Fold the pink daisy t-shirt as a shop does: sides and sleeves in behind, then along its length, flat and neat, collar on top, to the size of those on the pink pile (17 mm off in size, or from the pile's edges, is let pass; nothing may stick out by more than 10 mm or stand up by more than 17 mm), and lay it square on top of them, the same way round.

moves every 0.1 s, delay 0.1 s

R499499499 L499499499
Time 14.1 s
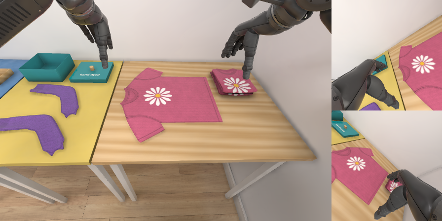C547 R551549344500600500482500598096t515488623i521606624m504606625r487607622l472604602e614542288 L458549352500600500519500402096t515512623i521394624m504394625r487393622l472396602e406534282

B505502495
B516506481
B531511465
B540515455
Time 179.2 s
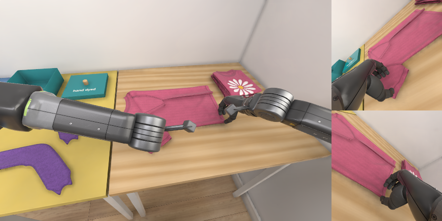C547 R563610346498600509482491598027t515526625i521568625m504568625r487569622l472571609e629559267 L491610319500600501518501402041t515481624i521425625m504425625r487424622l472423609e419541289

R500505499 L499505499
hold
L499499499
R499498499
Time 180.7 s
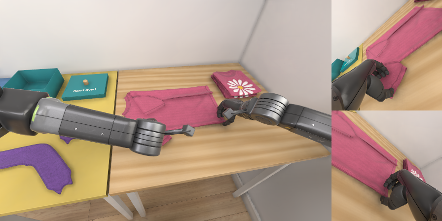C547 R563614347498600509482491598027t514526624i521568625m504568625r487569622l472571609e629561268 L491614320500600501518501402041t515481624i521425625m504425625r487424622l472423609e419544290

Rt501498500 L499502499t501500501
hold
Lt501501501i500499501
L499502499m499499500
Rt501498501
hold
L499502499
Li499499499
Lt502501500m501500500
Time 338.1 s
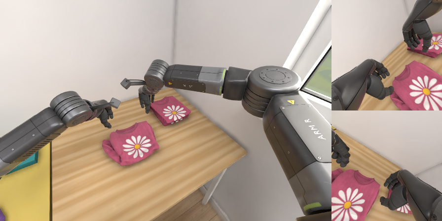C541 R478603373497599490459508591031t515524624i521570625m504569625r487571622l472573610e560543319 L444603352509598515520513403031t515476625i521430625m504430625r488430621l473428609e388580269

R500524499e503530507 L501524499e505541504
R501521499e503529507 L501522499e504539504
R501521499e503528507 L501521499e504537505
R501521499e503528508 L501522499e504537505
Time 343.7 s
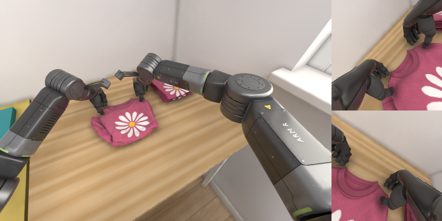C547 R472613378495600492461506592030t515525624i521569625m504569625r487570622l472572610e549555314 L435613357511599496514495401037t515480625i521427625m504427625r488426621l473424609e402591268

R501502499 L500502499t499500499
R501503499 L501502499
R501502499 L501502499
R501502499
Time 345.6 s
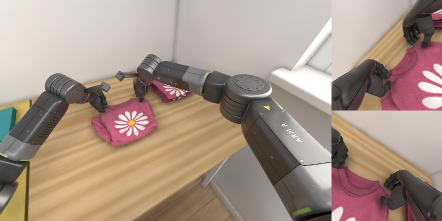C547 R472614378495600492461506592029t515525624i521569625m504569625r487567622l472569610e549556314 L435614357511599499514497401010t516460620i521437623m504433624r488433621l472430609e401593266

R502501496499500499500t500503500m500495500r500497500l501497500 L501499496498500500500i500506499m500504500r500504500l500504500
R502501496498500499500t500503500i500496500m500495500 L501500496497500500500t500494499i500507499m500504500r500504500l500504500
R503501496t500503500i500496500m500495500r500496500l500496500 L501501496t500493497i500509497m500504499r500504500l500504500
R502501496498500499500i500496500 L501502497498500500500t500492497i500510497m500504499r500504500l500504500
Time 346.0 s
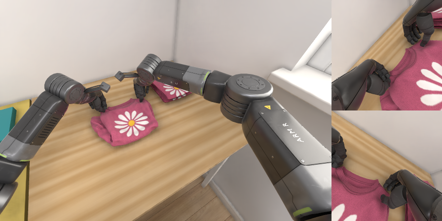C547 R473614377496599490461508592018t515530624i521564625m504563625r487563622l473565610e549556314 L436615355511599496514494401000t517454619i521440624m504440623r488438621l472436610e401593266

R502501496498500499500t500502500i500496500m500495500r500496500l500495500 L501502496497500500500t501491497m500504500r500503500l500503500
R502501496498500499500t500501501i500496500 L502501496497500499500i499510497r500502500l500502500
R502501496498500499500t500501501i500496500m500495500r500495500l500496500 L502501496497500499500t501490496i499511497m500503500r500502500l500502500
R502502496498500499500t500502501i500496500 L501502496497500499500i499513496m500503499r500503500l500503500
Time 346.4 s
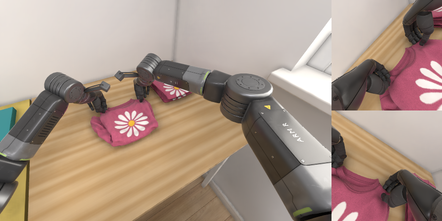C547 R473614376497599488461510591009t516534624i521559625m504558625r487559622l473560610e549556314 L436615354512599493514492401000t517453620i521440624m504443623r488442621l472440610e401592266

Rt499503501i500496500m500495500r500494500l500494500 L501502496497500500500t501489495m500504499
Rt499503500i500495500m500494500r500494500l500494500 Li499513496r500502500
R501502498t499504500i500495500r500494499l500494499 Lt501488495l500501500
Rt499505500i500495500m501493499r500494499l500494499 Li500514496r500501500l500501500
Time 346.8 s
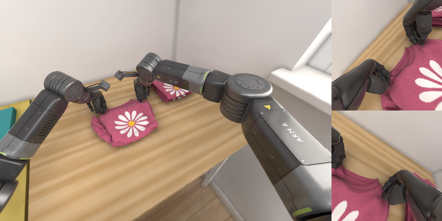C547 R473614375498599486461512591002t516537625i521555626m503554626r487552622l472554610e549556314 L436614353512599491514490402000t517453620i521440625m504444624r488445621l472443610e401592267

Rt499505500i500495500m501493499 Lt501487494i500514495m501504499r500501500l500502500
R501502498t499501500i500494499 Lr500502500
R502502499t500510497m500495498 Lt501486494i499514495
Rt501520493i499491496m500493496 Lm500505498
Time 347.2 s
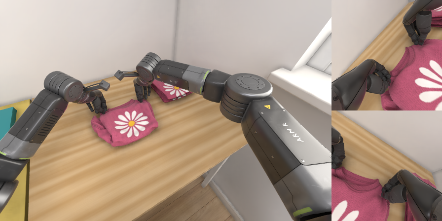C547 R473614375498599486461512591000t516538625i521550625m504550627r487547621l472549609e549555314 L436614353512599491514490402000t517454621i522441625m504444624r488446621l472445610e401592267

Rt502529487i498487494m501491494 L501502498l500501500
R501501499t502528487m501490494 Lt501485493i498514495r500501500
hold
Lm500505498
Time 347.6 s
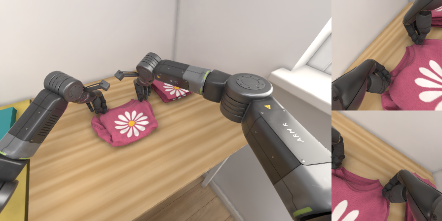C547 R473614375498599486461512591000t514542624i518550625m503550626r487547621l472549609e549555314 L436614353512599491514489402000t517453621i522442626m504445624r488448621l472446610e401592267

Rm503491495 Ll501501500
R501502499 Li499515494
Lr500501500
Lm501505498
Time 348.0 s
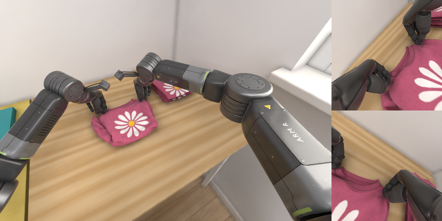C547 R473614375498599486461512591000t514542624i518550625m505551626r487547621l472549609e549555314 L436614353512599491514489402000t516453621i521442626m503445624r488448621l473446610e401592267

hold
L501501499
hold
Li499512495
R501501499
R501500499 L500499499500500500500
R501498499t503526488 L500496500501501500500t501487494
R501495499501500500500t502518493i502490496m500495497r500503501l500503501 L500493501502501500500t500494498i499508497m500503499r500498500l499498500
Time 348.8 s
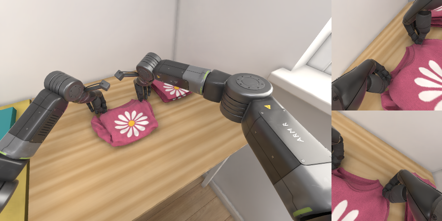C547 R473614375498599486461512591000t515542624i518550625m505551626r487547621l472549609e549555314 L436614353512599491514489402000t517451620i521445625m504445624r488449621l473447610e401592267

R501493500502500500500t501507498i502497499m499499498r500505500l499505501 L500490501503502500500t499507502i499501499m500499500r500493500l500495500
R501492500502500500500t500493500i502509500m499509499r500510500l500512501 L501489500504502499500t498517504i500494501m500493501r500492500l500490500
R501493501503500500500t500497500i501503500m500503499r500505500l500505500 L501489500504502499500t498515504i500497500m500496501l500494500
R500493501503500499500t501492500i501510501m500507499r500508500l500506500 L501491500504502499500t499515502i500492500m500492500r500491500l500491500
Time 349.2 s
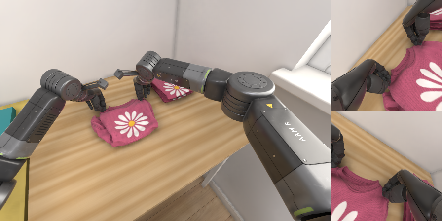C547 R473612375498599488461511591000t514541624i520552626m504553626r487552621l472555610e550554314 L436611353512599494512493401000t516458622i521443625m504443625r488443621l473441610e400591266

R499494501503500499500t500497500i500502500m500502500r500503500l501502499 L500491501504502500500t500505501i500498500m500498500r500496500l500497500
R497495501502500499500t500493500i500507499m500507500r500508500l500506499 L500492500505502500500t500507500i500493500m500493500r500492500l500493500
R497496501502500499500t500489500i500510499m500510500r500509500l499511500 L501493500505502500500t500507500i500493500m500493500r500493500l500493500
R498496501502500499500m500510500r500510500l500511500 L501494499504501499500
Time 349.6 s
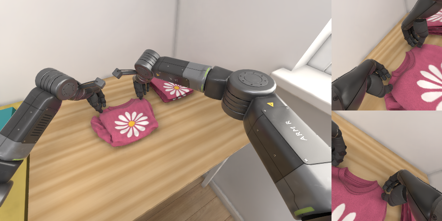C547 R473610376499600491461508592010t515535624i521559625m504560625r487559621l472561609e549553314 L436608354513599499509498400019t515471625i521437625m504436625r488436621l472434610e399591265

R498496501502500500500t500493500 L501495499503501499500
R500498500502500500500 L501497499502501500500
R500499500501500500500
hold
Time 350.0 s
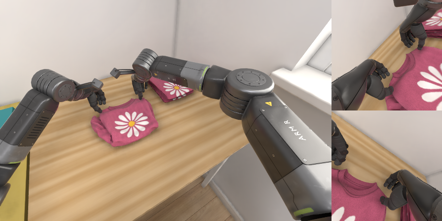C547 R472609377500600494461506592029t515525624i521569625m504569625r487569621l472571609e548552314 L436607354514599503507502400031t514476624i521430625m504430625r488430621l472428610e398592264

hold
hold
R501500498
R501502498
R501504498
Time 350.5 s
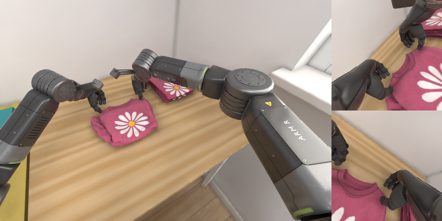C547 R472609377500600494461506592030t515524624i521569625m504569625r487569621l472572609e548552314 L436607354513599504507503400031t514477624i521430625m504430625r488430621l472428610e398592264

R501505498
R501505497
R501505497501500499500
R501504498
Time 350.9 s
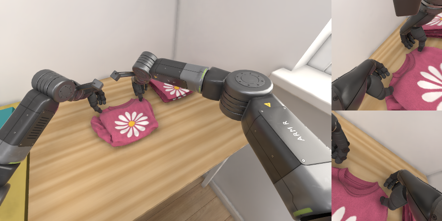C547 R472611376500600494461506592030t515524624i521569625m504569625r487569621l472572609e548553314 L436607354513599504507503400031t514477624i521430625m504430625r488430621l472428610e398592264

R500504498
hold
hold
hold
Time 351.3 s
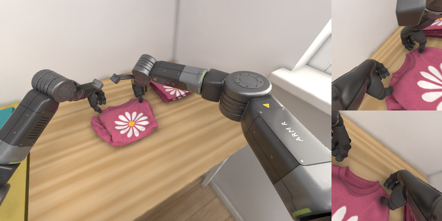C547 R472613376501600495461505592030t515524624i521569625m504569625r487569621l472572609e548554314 L436607354513599504507503400031t514477624i521430625m504430625r488430621l472428610e398592264

hold
R501500499
R501501499
R501503499
R501504499t501500500
R501504499
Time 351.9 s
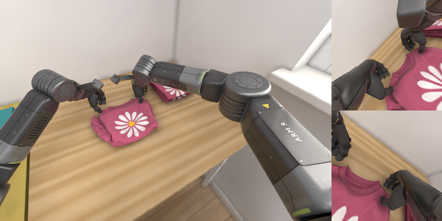C547 R472614376501600495461505592030t515524624i521569625m504569625r487569621l472572609e548554314 L436607354513599504507503400031t514477624i521430625m504430625r488430621l472428610e398592264

Rt501500500
R501504499
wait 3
R501503499500500499500
R501504499499500498500
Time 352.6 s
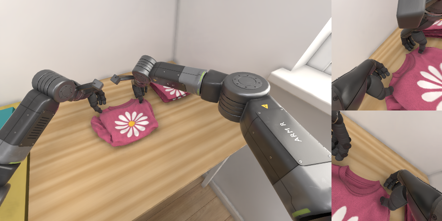C547 R472614376501600495461506592030t514524624i521569625m504569625r487569621l472572609e547555314 L436607355513599504507503400031t514477624i521430625m504430625r488430621l472428610e398592264

R501504499499500497500t502500501
R501503499
R501503498t501501500r500497500l500497500
R502503497t501508498i500496499m500497499r500494500l500494500
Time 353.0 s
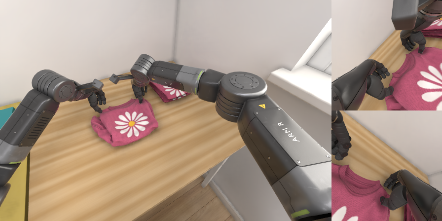C547 R472614376504600493461508592030t515524625i521569625m504569625r487569621l472572609e545554314 L436607355513599504507503400031t514477624i521430625m504430625r488430621l472428610e398592264

R502503497500500500500t501514497i500493499m500495499
R502503497499500499500t502521494i499489497m500494498
R502502497t502517495m500495499r500498500l500498500
R502502496499500499500t502516495i500491498m500495499r500497500l500497500
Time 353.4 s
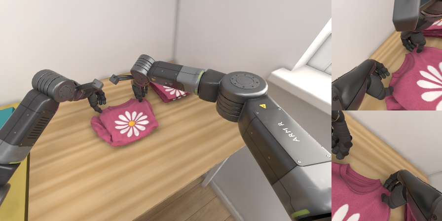C547 R472614376505600493461509592012t516536622i521562624m504565624r487564621l472566609e546554314 L436607355513599504507503400031t514477624i521430625m504430625r488430621l472428610e398592264

R503502497499500500500i500494499m500496499
R503502496498500500500i500493499m500496500r500497500l500497500
Rt501509496i500491498m500495499r500497500l500497500
R502503497499500499500t501510496r500497500l500497500
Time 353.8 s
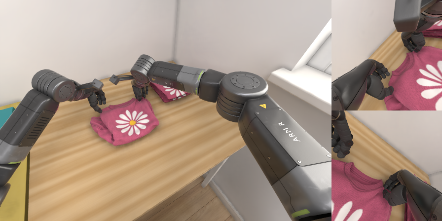C547 R472615375505599491461510592000t517545620i521559623m504560623r487561621l472563609e546554314 L436607355513599504507503400031t514477624i521430625m504430625r488430621l472428610e398592264

Rt501509496m500496499r500497500l500497500
R501504497t500506498i499493498m500498500r500497500l501497500
Rt500503499i499495499
Rt499500501i500496500m500500501
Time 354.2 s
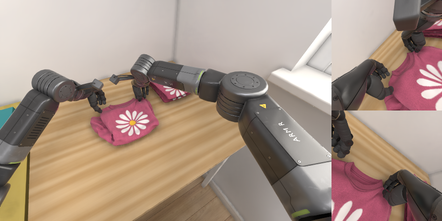C547 R472614375506599491461511592000t517544621i521558624m504558624r487557621l472559609e546554314 L436607355513599504507503400031t514477624i521430625m504430625r488430621l472428610e398592264

Rt499498501i500498500l500499500
Rt499497501r500499500
Rt499496501i500499500r500498500l500498500
Rt500500501i500498500m500499500
R502503497t500506498i500495499m500497499
Rt501511496i500493498m500496499
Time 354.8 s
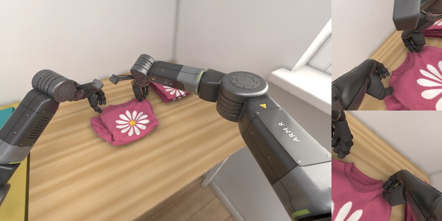C547 R472614375505599491461510592001t516541622i521557624m504558625r487554621l473556609e546554314 L436607355513599504507503400031t514477624i521430625m504430625r488430621l472428610e398592264

Rt501508497
R501502498t501514495i499490497m501496499
Rt502517493i499489496m501495498r500499500l500499500
Ri499488496
Rt502518492m500494498r500498500l500498500
hold
R501502498i499487495
Rt502519491i499486495r500499500l500499500
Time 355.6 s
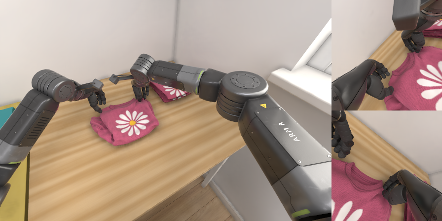C547 R472614375506599491461511591000t516543622i521557625m504555625r487551622l473553609e546554314 L436607355513599504507503400031t514477624i521430625m504430625r488430621l472428610e398592264

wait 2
R502502499498500501500m500494497 L501500500499499501500t501502500i500497500m500497500r500497500l500497500
R502501499 L501501501499498502500
R502501499497500502500 L502502502498497503500
R502500499496501502500t502520491m501495498r500499500 L502502501497496503500t500501500
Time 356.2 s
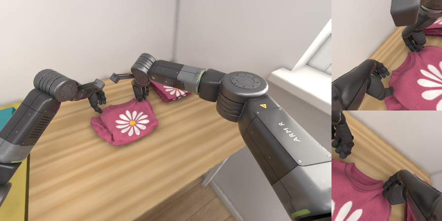C547 R472614374505599489461512591000t516543622i521557625m503554624r487551622l473553609e546554314 L436608355512599503509502400035t515478624i521428625m504427625r488427621l472425610e399592265

R502499500495501503500 L502503501497496503500
R501498500496501503500 L502504501497496504500
R501498500496500503500l500499500 L501506501497496504500
R501497500496500503500 L502505501497496504500
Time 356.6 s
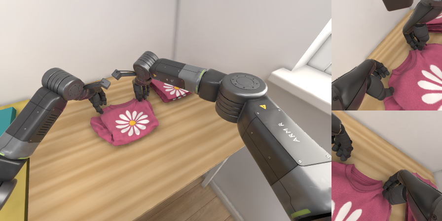C547 R473614374501599483461516591000t516543623i521557625m504554625r487550622l472553609e546555313 L436609355507600499514498401036t515479624i521427625m504427625r488427621l472425610e401591267

R501496500495501503500i499485494 L502506500497496504500
R501495501496501502500 L502505500497496504500
R501495501497500501500 L501505500498497503500
R501495500498500501500 L501504500498498502500
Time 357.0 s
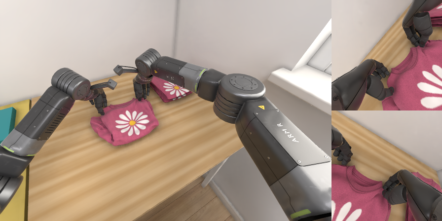C547 R473613375498597478462520590000t516543623i521557625m504554625r487550622l472552609e545555313 L436612356503600495520495402036t515479624i521427625m504427625r488427621l472425610e403591269

L501503500499498501500
hold
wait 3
L501501499
L501502499
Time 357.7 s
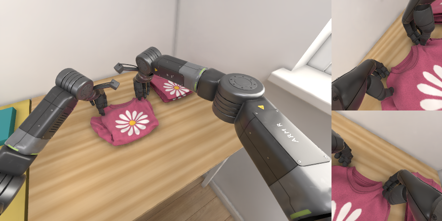C547 R473612375497597476461521590000t516543623i521557625m504554624r487550622l472552609e544555313 L436613356501600494522494403037t515479624i521427625m504427625r488427621l472425610e404590270

R501499499 L501502499
L501502499
hold
L500503499
hold
Lt501499500
hold
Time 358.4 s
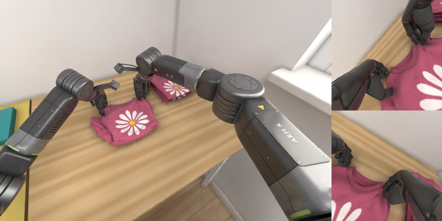C547 R473612375497597476461521590000t516543623i521557625m504554624r487550622l472552609e544555313 L436613356502600494522494403037t515479624i521427625m504427625r488427621l472425610e404591270

hold
L501503499499500500500
L501503500497500500500
L501503500497500500500
hold
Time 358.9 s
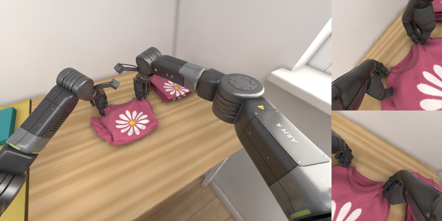C547 R473612375497597476461521590000t516543623i521557625m504554624r487550622l472552609e544555313 L436614356502600491522491403037t515479624i521427625m504427625r488427621l472425610e405590271

L501502498t501496500i500501500m500501500r500504500l500504500
L501502497500501500500t501486497i500506499m500504499r500505500l500505500
L501502496499501500500t502477494i499511498m500506498r500505500
L501502497499500500500t503475492i499512497m500507498r500503500l500503500
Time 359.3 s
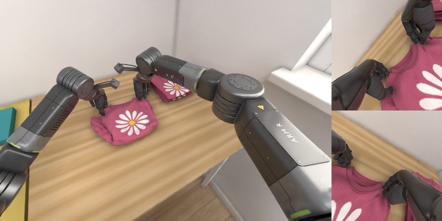C547 R472612375497597476461521590000t516543623i521557625m504554624r487550622l472552609e544555313 L436614356502599490521490403028t515474623i521431625m504430625r488431621l472429610e405590271

L501501497499500500500t502481494i500510498m500506499r500503500l500503500
L501500497499500499500t501490497i500507498m500505499r500504500l500504500
L501500496i500506499m500504500r500505500l500505500
L501501496499500500500t500495499i500507499m500504500r500504500l500505500
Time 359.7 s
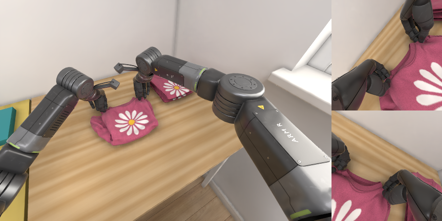C547 R473612375497597476461521590000t516543623i521557625m504554624r487550622l472552609e544555313 L436614354503599488521488403001t517454618i521440623m504437623r488435621l472433610e405590271

L502501496499500500500t500494498i500508498m500504500r500504500
L502502496498500500500t501493498i500508498r500503500l500503500
L501503496t501491497i499509497m501504499r500503500l500503500
L501503496
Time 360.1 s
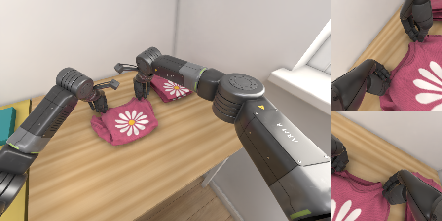C547 R473612375497597476461521590000t516543623i521557625m504554624r487550622l472552609e544555313 L437614354503599487521487403000t517454619i521440624m504440624r488440621l472438610e405590271

Li499511497m500504499r500502500l500502500
Lt500491497m500504499r500502500
Lt501490496m500505499l500502500
Li500512496r500502500
Lt501489495m500505498
Li500513496l500501500
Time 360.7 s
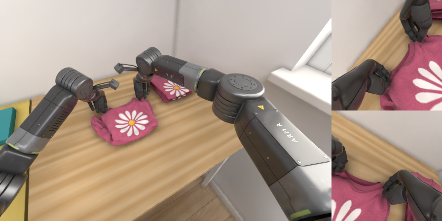C547 R473612375497597476461521590000t516543623i521557625m504554624r487550622l472552609e544555313 L437614353503599487521487403000t517454620i521440625m504442624r488443621l472442610e405590271

L501503497r500501500
Li499513496m500505498
Lt500488495r500501500l501501500
hold
Li499514495m501505498r500501500
Lt501487494l500501500
hold
L500499499500500500500
L500500499
L500500499499500500500
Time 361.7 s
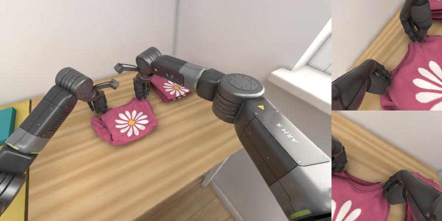C547 R472612375497597476461521590000t516543623i521557625m504554624r487550622l472552609e544555313 L437614353503599487521487403000t517454620i521440625m504442624r488446621l473444610e405590271

L500498499499501499500
L500496500r500501500
L500494501500501499500
L501492501501501499500
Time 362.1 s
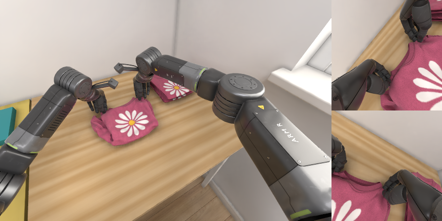C547 R473612375497597476461521590000t516543623i521557625m504554624r487550622l472552609e544555313 L437614353504599486520486403000t517454620i521440625m504442624r488446621l473444610e405590271

L501493501
L500494501
hold
hold
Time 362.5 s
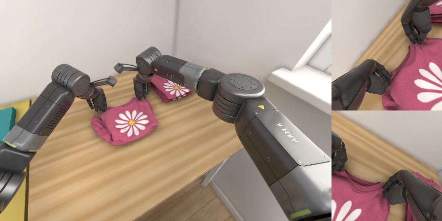C547 R473612375497597476461521590000t516543623i521557625m504554624r487550622l472552609e544555313 L437612354505599487519486403000t517454620i521440625m504443624r488447621l473444610e405589271

Lm500505498
hold
R501499499
R501497499 L501497499501500499500
R501493499 L501493498503500499500
R501489499501500500500 L501489497504500499500
R501486498502500500500 L501487497505501499500
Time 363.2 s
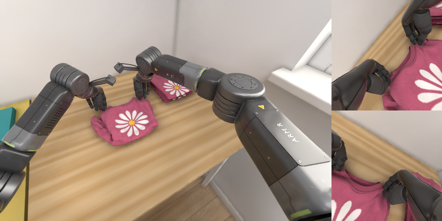C547 R473611375497597476461521590000t516543623i521557625m504554624r487550622l472552609e544555313 L437611354506599489519488403000t517454620i521440625m504443624r488447621l473444610e404589271

R502485498503500500500 L501486496505501499500
R503485497503500501500 L502486496506501498500
R503484497503500501500 L502485495506501498500
R502484496503500501500 L502486495506500499500
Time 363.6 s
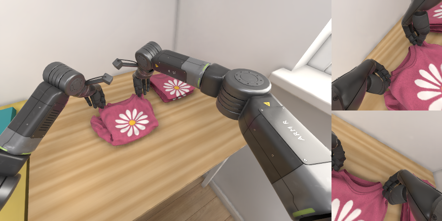C547 R473606375497598479461518590000t516543623i521557625m504554624r487550622l472552609e547552314 L437606353508600495518494402000t517454620i521440625m504443624r488447621l473444610e402590269

R503485495504500501500 L503486494506500500500
R504486493504500502500 L504486493507500500500
R506486492504500502500 L505486491507500500500
R507487489504500502500 L506487489507500500500
